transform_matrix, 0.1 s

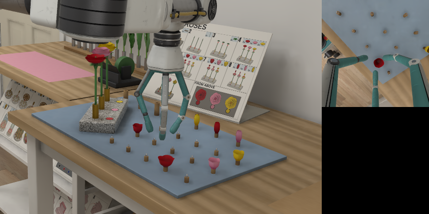R 446 -405 101, 0 1 -100, 35 -93 -1, 46, tips 0 -29 199, 25 15 200, -25 15 200. Base. Camera -320 -1257 515, 64 71 -30, 76 -65 5
matrix: 0.935 0.355 -0.002 0.446 0.355 -0.935 0.008 -0.405 0.000 -0.008 -1.000 0.101; gripper: 0.046; thumb: 0.000 -0.029 0.199; index: 0.025 0.015 0.200; middle: -0.025 0.015 0.200
base: 0.000 0.000 0.000

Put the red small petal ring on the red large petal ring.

matrix: 0.935 0.355 -0.001 0.439 0.355 -0.935 0.005 -0.431 0.001 -0.004 -1.000 0.078; index: 0.025 0.014 0.200
